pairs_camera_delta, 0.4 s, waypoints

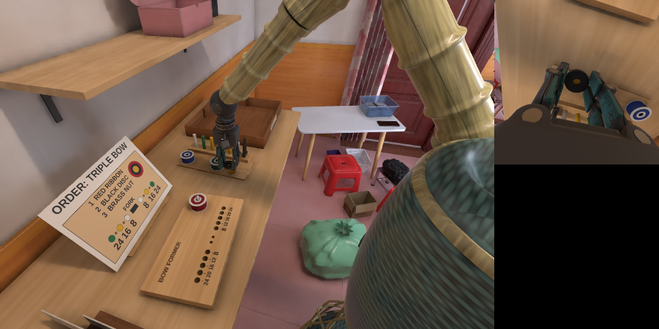R -67 -9 898, 2 77 64, -97 -15 21, 38. Base. Camera 646, -2 -78 -63

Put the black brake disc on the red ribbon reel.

position x=-60 y=+54 z=-97 rotation rx=-0.7 ry=-3.8 rz=-3.2 grip=-10 | base forward=+0 left=+0 turn_left=+0.0
